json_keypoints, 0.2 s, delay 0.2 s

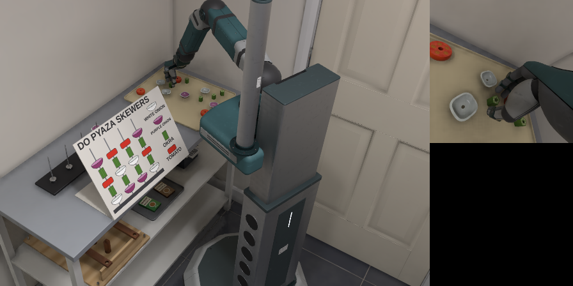R 714 -100 35, 0 0 -100, 98 -18 0, 31, tips 15 22 124, 21 68 126, 4 68 126. Base. Camera -851 987 1345, 56 -50 -66, -63 -78 5
{"arm": {"points": [713.8, -100.3, 154.9, 688.7, -95.5, 34.9, 738.8, -104.5, 34.9], "thumb": [15.4, 22.3, 124.5], "index": [21.4, 68.3, 125.7], "middle": [3.6, 68.0, 125.7]}, "base": [0.0, 0.0, 0.000]}

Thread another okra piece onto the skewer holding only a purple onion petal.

{"arm": {"points": [713.9, -100.2, 147.1, 696.7, -96.9, 27.0, 731.6, -103.2, 27.1], "thumb": [15.4, 29.5, 124.5], "index": [21.4, 58.9, 125.8], "middle": [3.7, 58.5, 125.7]}, "base": [0.1, 0.0, 0.000]}
